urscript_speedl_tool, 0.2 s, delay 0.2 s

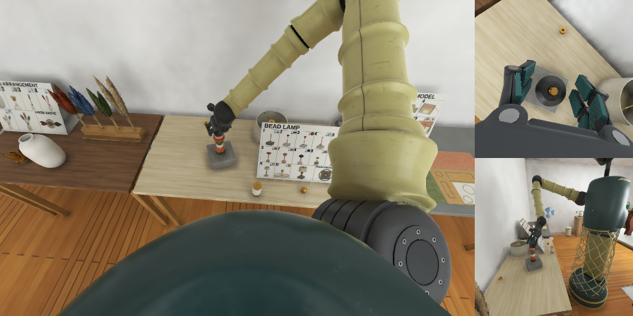R -95 682 655, -22 85 48, 91 0 42, 72. Base. Head -30 55. Camera 917, 0 82 57, 100 0 0

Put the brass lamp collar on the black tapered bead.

speedl(in_tool([-0.011, 0.001, -0.017, 0.00, 0.00, 0.00]), a=5)
rq_move(92)
set_base([0.000, 0.000, 0.00])
set_head([0.00, 0.00])
